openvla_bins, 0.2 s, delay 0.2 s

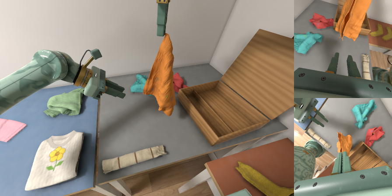R 40 -190 328, 0 70 72, 32 -68 66, 1. L -99 -22 444, 74 32 58, 24 69 -69, 25. Base. Head -14 46. Camera 502, 0 -70 -72

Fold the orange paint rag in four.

128 128 128 128 128 128 3 144 126 133 131 135 123 50 128 128 128 128 128
